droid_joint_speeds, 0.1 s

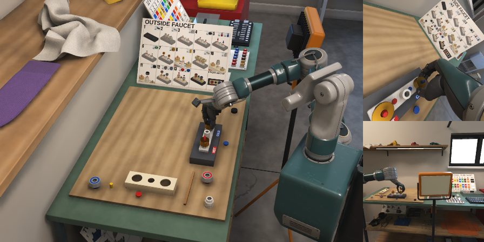R joints 112 63 -120 115 -123 80 -82, 529 -297 88, -1 -1 -100, 76 -65 0, 28, tips 15 22 124, 24 66 126, 6 65 125, -10 40 62, -21 39 56. Torso joints 678. Base. Camera -121 940 1152, 42 -67 -60, -85 -53 0

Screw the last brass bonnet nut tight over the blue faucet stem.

[-0.21, -0.57, 0.17, -0.62, 0.76, 0.94, 1.63, 0.86, 0.000, 0.021, -0.021, -0.007, -0.016, -0.009, -0.008, -0.015, -0.010, 0.001, -0.001, -0.015, 0.000, 0.000, 0.000, 0.000, 0.000, 0.000, 0.00]
